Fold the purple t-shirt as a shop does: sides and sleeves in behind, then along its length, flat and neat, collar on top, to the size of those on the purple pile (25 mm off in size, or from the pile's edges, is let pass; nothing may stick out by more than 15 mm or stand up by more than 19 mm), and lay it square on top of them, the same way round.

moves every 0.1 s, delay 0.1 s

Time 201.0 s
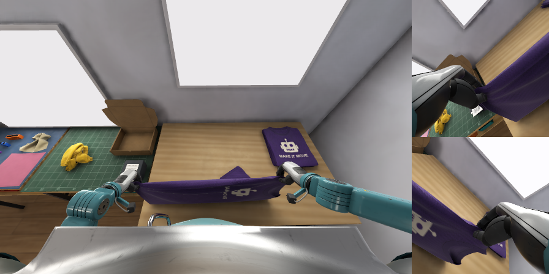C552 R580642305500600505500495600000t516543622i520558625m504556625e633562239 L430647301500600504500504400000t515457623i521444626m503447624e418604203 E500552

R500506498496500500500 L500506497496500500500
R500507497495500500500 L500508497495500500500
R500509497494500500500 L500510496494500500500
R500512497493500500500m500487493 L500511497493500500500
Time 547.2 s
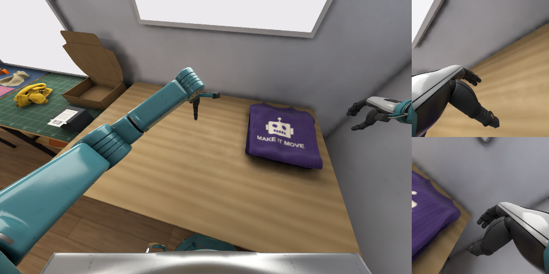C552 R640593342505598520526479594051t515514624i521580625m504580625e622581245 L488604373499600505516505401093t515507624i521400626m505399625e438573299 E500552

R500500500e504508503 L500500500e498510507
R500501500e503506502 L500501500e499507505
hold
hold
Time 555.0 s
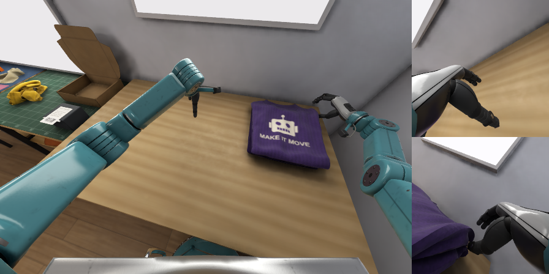C552 R633609377476571566489431571045t515516624i521577625m504577625e607578276 L488598370499600505516505401093t515507624i521400626m505399625e437571299 E500552

R510496490499501500500
R510495491
R509495491498502500500
R508495492498502500500
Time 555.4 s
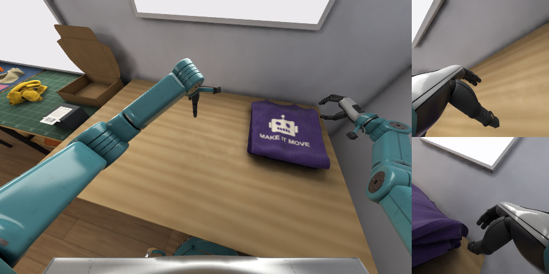C552 R638607373477572565490431572045t515516624i521577625m504577625e609579272 L488598370499600505516505401093t515507624i521400626m505399625e437571299 E500552

R505496494
R503497497499501500500
R502499499
R501500499
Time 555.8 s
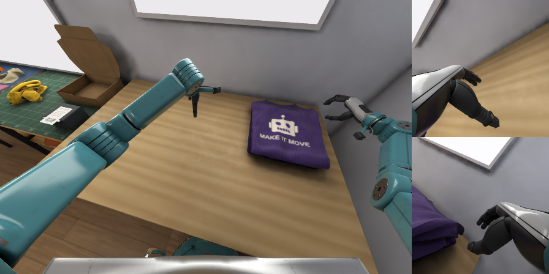C552 R640606370478573564492433574046t515516624i521577625m504577625e610581269 L488598370499600505516505401093t515507624i521400626m505399625e437571299 E500552

hold
hold
R500498499498501499500i500501500m500501500
R499496498496503498500t500497500i500503500m500503500
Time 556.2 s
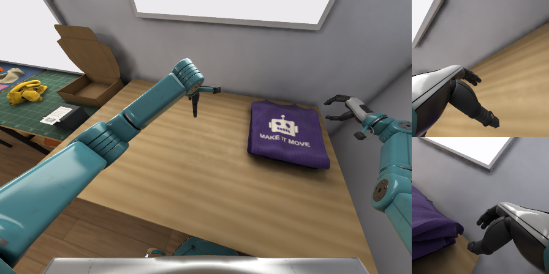C552 R641606370478574564492433574046t515516624i521577625m504577625e610581269 L488598370499600505516505401093t515507624i521400626m505399625e437571299 E500552

R497492497492505498500
R495489496489506498500
R494487495488507497500t500497500i500503500m500503500
R494488495488507497500
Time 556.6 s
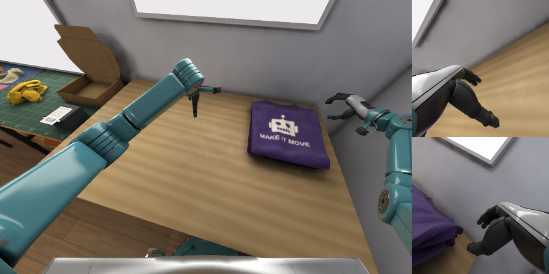C552 R640603369485581557495442581051t515514624i521579625m504580625e612583263 L488598370499600505516505401093t515507624i521400626m505399625e437571299 E500552

R495488495488506498500t500496500i500504500m500504500
R496489495488506499500t500498500i500502500m500502500
R497491496491505499500t500496500i500503500m500503500
R498494498494504499500
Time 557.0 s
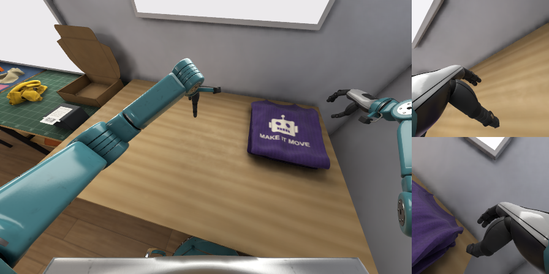C552 R638598366493590543501457590058t515511624i521583625m504583625e616581260 L488598370499600505516505401093t515507624i521400626m505399625e437571299 E500552

R499497499
hold
hold
hold
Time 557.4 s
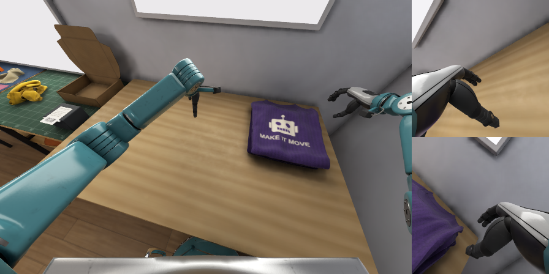C552 R638597365495592538504462593062t515508624i521585625m504585625e617579260 L488598370499600505516505401093t515507624i521400626m505399625e437571299 E500552

R501500499499500501500i500501500m500501500
R502501498498500502500t501498500i500503500m500503500
R503502496496501505500t501497500
R503503494495502507500t500498500
R504505492494502508500t500496500i500503500m500503500
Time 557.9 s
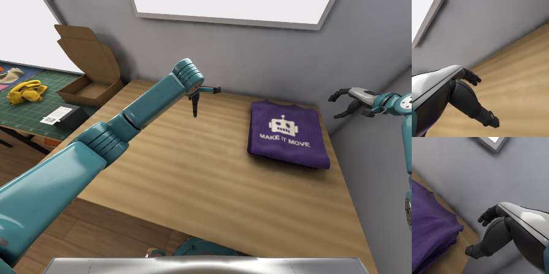C552 R638597364492593535506465594066t515507624i521587625m504587625e618579260 L488598370499600505516505401093t515507624i521400626m505399625e437571299 E500552

R504508491493503509500t500498500
R502510492493503510500t500496500i500504500m500504500
R501512492493503510500
R500514492493503511500
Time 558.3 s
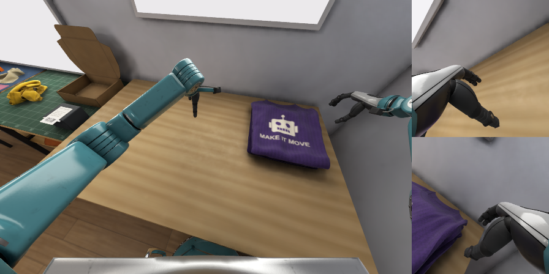C552 R639600360480594527514475596072t515503624i522590625m504590625e618577261 L488598370499600505516505401093t515507624i521400626m505399625e437571299 E500552

R500515492493503511500m500501500
R498518493493503511500t500499500
R496520493493504510500
R494521494493504510500
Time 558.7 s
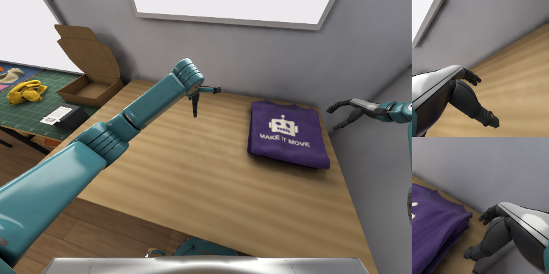C552 R638607357466592519521488597076t515501624i522592625m504592625e618577262 L488598370499600505516505401093t515507624i521400626m505399625e437571299 E500552

R495521495494503508500
R496515498496502506500
R497510499498501504500
hold
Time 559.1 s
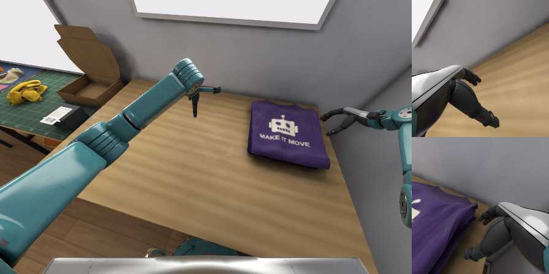C552 R636615354456589513526499596076t515501624i522592625m504592625e616578263 L488598370499600505516505401093t515507624i521400626m505399625e437571299 E500552

hold
hold
R499500500
R498501500
R495501501
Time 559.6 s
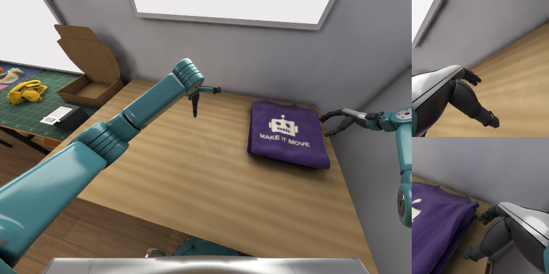C552 R635616354455588513526500596076t515501624i522592625m504592625e616578263 L488598370499600505516505401093t515507624i521400626m505399625e437571299 E500552

R493500502
R492500502
R493500501
R493500501
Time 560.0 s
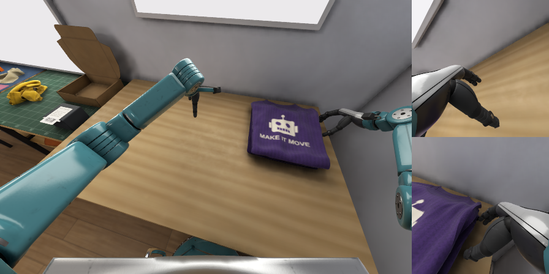C552 R633616355455588513527500596076t515501624i522592625m504592625e615580263 L488598370499600505516505401093t515507624i521400626m505399625e437571299 E500552

R493500502
R492500502i500501500
R492500502
R494500501
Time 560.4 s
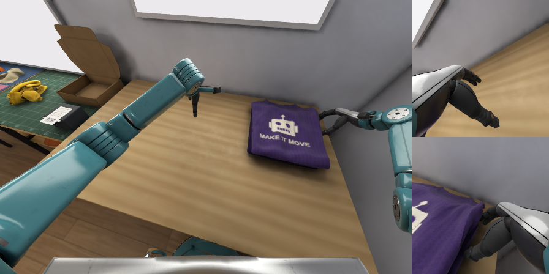C552 R630616356455588513526500596077t515501624i521592625m504592625e615581262 L488598370499600505516505401093t515507624i521400626m505399625e437571299 E500552

R496500501
hold
hold
hold
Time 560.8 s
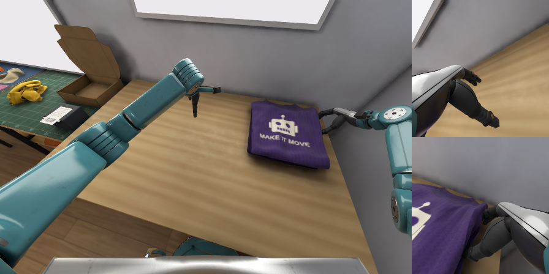C552 R628616356455588513527500596077t515501624i521593625m504592625e614582262 L488598370499600505516505401093t515507624i521400626m505399625e437571299 E500552

hold
R502501499
R506500498
R512499497i499500500
R515497496
R512495497i500499500
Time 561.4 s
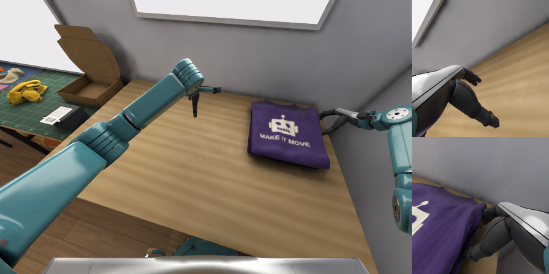C552 R630616355455588513526500596077t515501624i521593625m504592625e615581262 L488598370499600505516505401093t515507624i521400626m505399625e437571299 E500552

R507494499499501499500
R503491500499501498500i501500500
R501488501499500497500
R500484502499500496500
